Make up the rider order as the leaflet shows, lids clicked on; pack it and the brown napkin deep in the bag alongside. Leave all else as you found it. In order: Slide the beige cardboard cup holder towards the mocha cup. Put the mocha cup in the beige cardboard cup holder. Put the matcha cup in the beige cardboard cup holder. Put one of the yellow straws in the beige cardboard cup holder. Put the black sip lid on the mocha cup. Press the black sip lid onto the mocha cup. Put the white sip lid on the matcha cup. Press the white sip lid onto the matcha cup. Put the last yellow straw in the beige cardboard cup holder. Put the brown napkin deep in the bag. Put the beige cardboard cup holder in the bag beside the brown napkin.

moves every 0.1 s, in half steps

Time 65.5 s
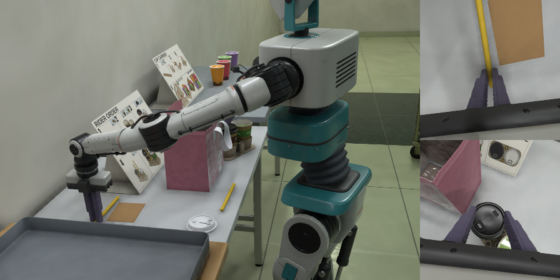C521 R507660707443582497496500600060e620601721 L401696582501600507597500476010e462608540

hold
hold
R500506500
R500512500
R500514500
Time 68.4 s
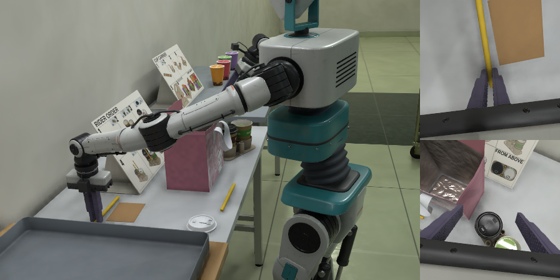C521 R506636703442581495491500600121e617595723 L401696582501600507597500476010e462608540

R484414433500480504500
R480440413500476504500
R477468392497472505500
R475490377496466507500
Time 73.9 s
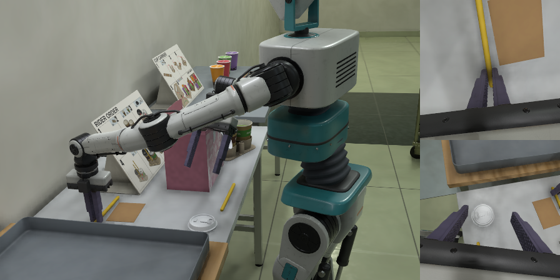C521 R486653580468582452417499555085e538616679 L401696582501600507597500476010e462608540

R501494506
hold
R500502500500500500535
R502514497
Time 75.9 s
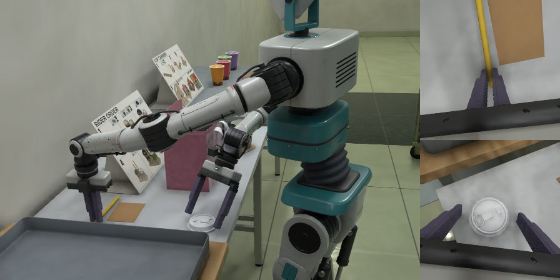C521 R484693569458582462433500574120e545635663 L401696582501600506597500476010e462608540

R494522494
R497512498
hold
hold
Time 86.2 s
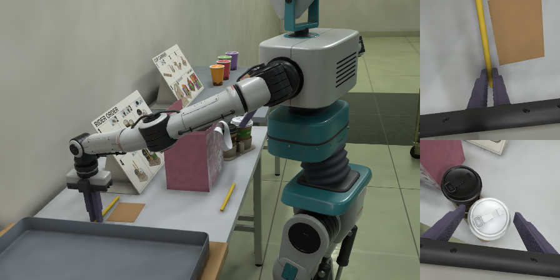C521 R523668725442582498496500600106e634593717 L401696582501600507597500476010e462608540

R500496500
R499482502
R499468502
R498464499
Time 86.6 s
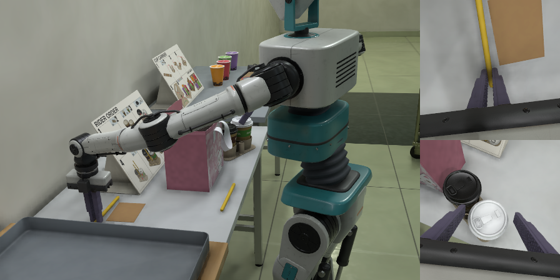C521 R523664726442582498496500600106e635592717 L401696582501600507597500476010e462608540

R498470499
hold
R499496502
hold
hold
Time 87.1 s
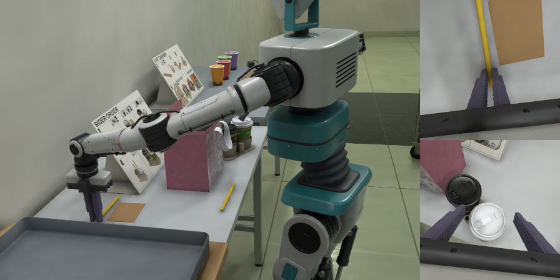C521 R523661726442582498496500600106e635591717 L401696582501600507597500476010e462608540

R500500500500500500460
R500500500500500500460
R500500500500500500460
hold
R500500500500500500469
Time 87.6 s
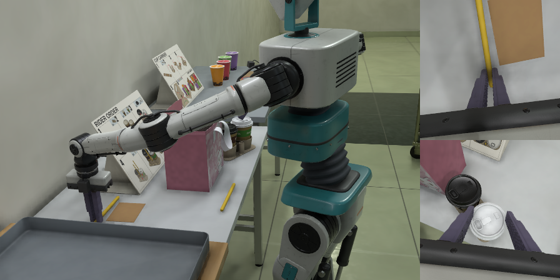C521 R523661726442582498496500600060e635591717 L401696582501600507597500476010e462608540

hold
R500502500
R500504500
R500508500
R500510500
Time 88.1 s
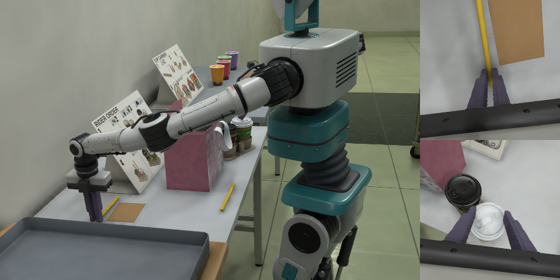C521 R523662726442582498496500600060e635591717 L401696582501600507597500476010e462608540

R500512500
R500514500
R500514500
R503518499
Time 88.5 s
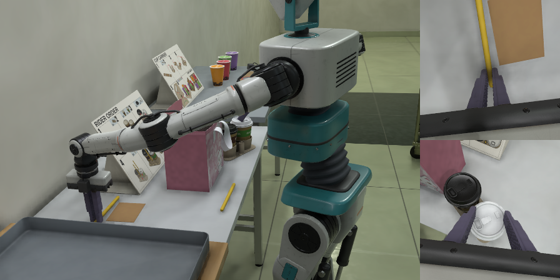C521 R523663726442581498496500600060e634592717 L401696582501600507597500476010e462608540

R503522499
R503524499
R503526499
hold
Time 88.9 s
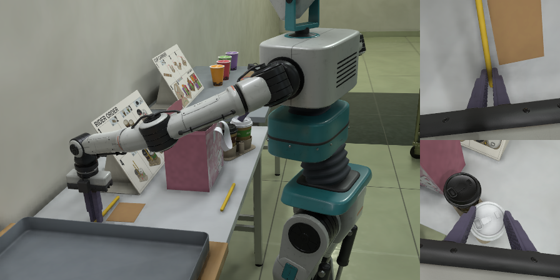C521 R523663726441581498496499600060e635592717 L401696582501600507597501476010e462608540

R503522499
R504512498
R503498499
R503484499
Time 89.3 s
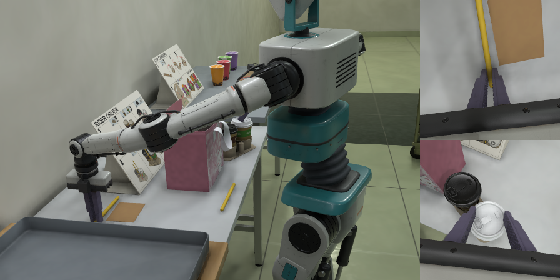C521 R523663726442582498496500600060e635592717 L401696582501600507597500476010e462608540

R501474498
R500482500
hold
hold
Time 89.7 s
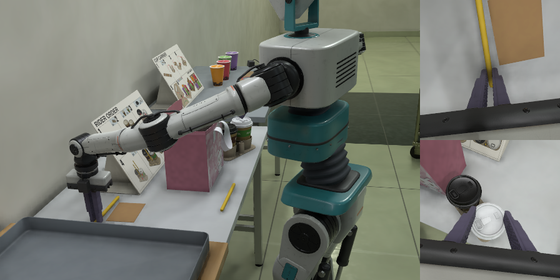C521 R523660726442582498496500600060e635591717 L401696582501600507597500476010e462608539

hold
R498480499 L500478500
R497460498 L500454500
R485444493499500497500 L501428498
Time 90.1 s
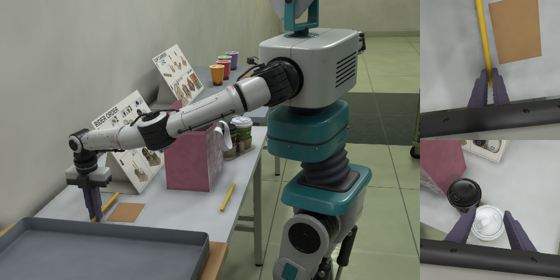C521 R523656726442582498496500600060e635589717 L401691582501600506597501476010e461606537

R470432483500502493500 L504412500
R451414476501502491500 L511392502501500498500
R439400470501502491500 L521380504
R434392467500502493500 L532378506504500498500
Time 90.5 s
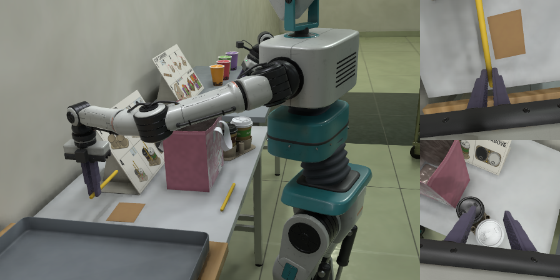C521 R513638721447585499497500600060e622598721 L404669582501600507597501476010e460597529

R431392463 L544382509504500498500
R430392462501500503500 L555386514505492496500
R431392460501498506500 L565390518505484496500
R437396461500498507500 L574396522504474498500
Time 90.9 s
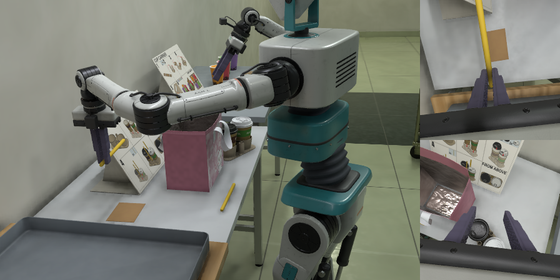C521 R498614712447585499497500600060e596598724 L415643585501599511598501481010e462589521

R443406463499498509500 L582404524501468498500
R456430472500498507500 L587414528495462497500
R469454482e475486498 L589424529489456495500e491462521
R484476492e482484498 L589434532483450494500e488442533
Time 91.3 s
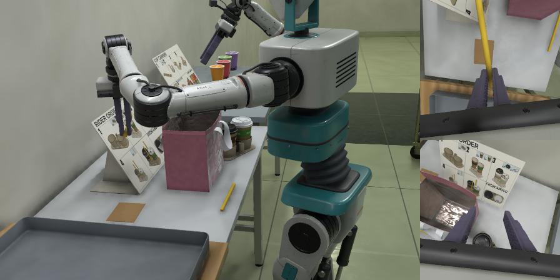C521 R488598706443582498496500600060e582591723 L433624590498600508600501509010e462583520

L588440533478448493500e488428547
L587446535474444488500e490420567
L586452537470438483500e496418576
L587454539468434479500e504416581
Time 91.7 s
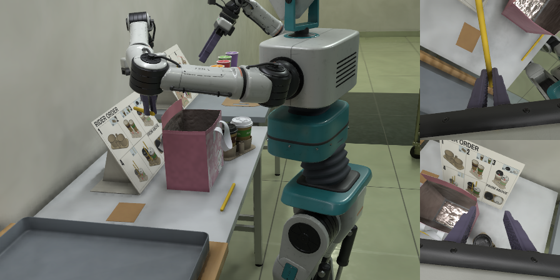C521 R487597706443582498496500600060e581590723 L452612597506599489587500550010e460566533

L587456542469432475500e515416579
L583460544473430468500e523422567
L580462549476430463500e521444559
L578464556480430461500e509480544
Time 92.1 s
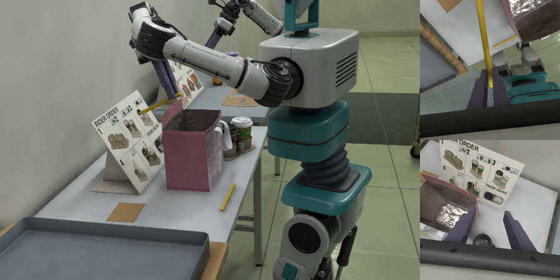C521 R487596706443582498496500600060e581590723 L471603607537591479550500587010e464550548

L575466561485430457500e498508522
L572468566492430454500e491518496
L570468569496428455500
L566470574502428456500
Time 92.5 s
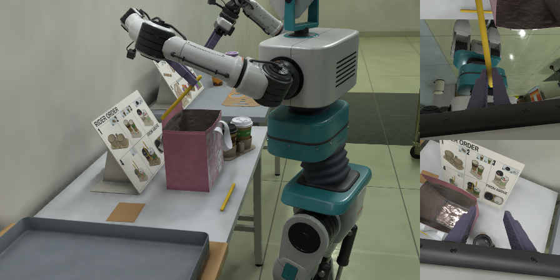C521 R487596706443582498496500600060e581590723 L487596621570572501499500600010e463552549

L562472581509428456500
L557476582514430459500
L550478580518432464500
L543482578520438473500
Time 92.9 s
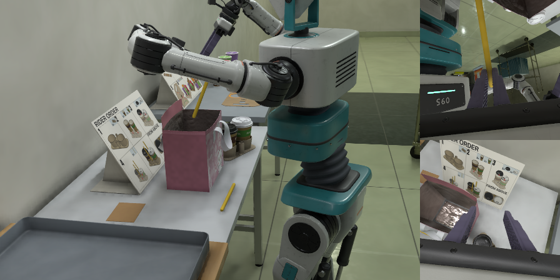C521 R487597706443582498496500600060e581590723 L499591638576547545449501586010e462558534

L538486574520442477500
L534490569519446481500
L531494566519450486500
L529498562518456490500
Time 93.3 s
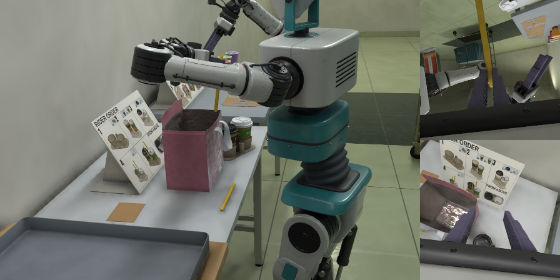C521 R487597706443582498496500600060e581590723 L507589654557529577419501559010e462561528

L526500560519458493500
L524504558518460495500
L524508558515462495500
L526514560516464498500
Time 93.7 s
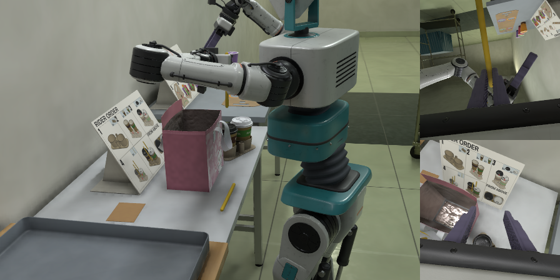C521 R487596706443582498496500600060e581590723 L512590667532517593405501533010e460563537

L528518563514464500500
L529526569512464500500
L530536574509464501500
L532552580506464502500e537556664
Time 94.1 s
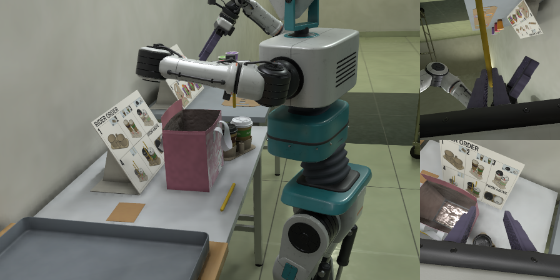C521 R487597706443582498496500600060e581590723 L518597682506510599400500506010e460570566

L532566583504466500500e555568657
L530574579504470500500e565576635
L526576567504476500500e565574602
L517562547502482501500
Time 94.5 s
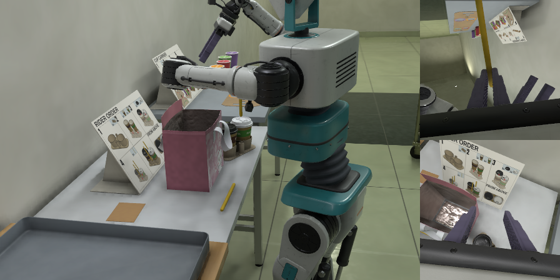C521 R487597706443582498496500600060e581590723 L524613699484507598401501484010e474585595

L511542531502488501500
L505522515
L502508504
hold
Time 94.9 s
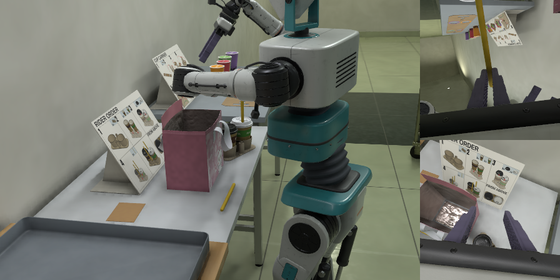C521 R487597706443582498496500600060e581590723 L525619703479506597402500478010e479591600

hold
hold
L495508518
L493518536
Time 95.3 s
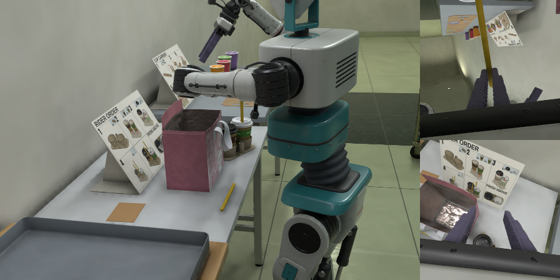C521 R487596706443582498496500600060e581590723 L525620706479506597402500479010e479592601

L495538537e516518513
L495554526e517524511
L499568513e514538504
L500572504e515542503
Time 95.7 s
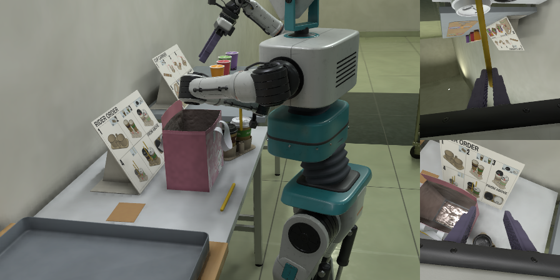C521 R487597706443582498496500600060e581590723 L524632711479506597402500479010e483598603

L500562500
L501544498
L501536498e505532492
L500532500e503536488
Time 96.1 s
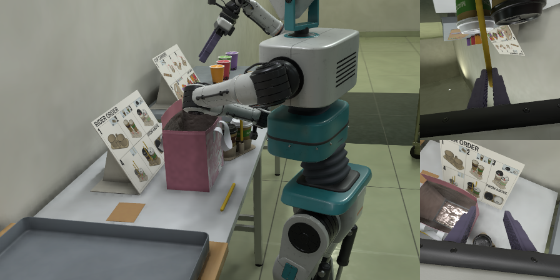C521 R487596706443582498496500600060e581590723 L524642711479506598402500479010e485606602

L497532501497500501500e505534489
L500532500e506524494
L500538500
L501542498e513536492
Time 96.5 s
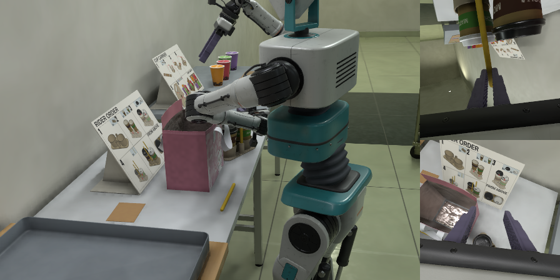C521 R487597706443582498496500600060e581590723 L524650711479507597402500479010e487612601

L501538498e511538486
L500528500e509530489
L500516500
hold
